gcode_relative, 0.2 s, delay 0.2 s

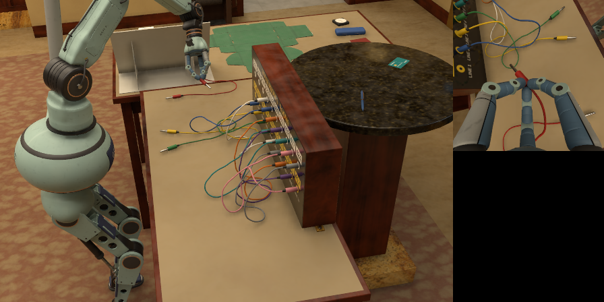R 428 169 141, 0 -63 -78, -64 60 -48, 5, tips 0 -14 146, 8 2 144, -9 1 145. Base. Camera 234 -1628 1085, 12 80 -58, 98 -18 -4

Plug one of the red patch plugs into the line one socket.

G91 G1 X15.5 Y-23.6 Z-2.8 A-6.3 B1.3 C16.2 S1.1
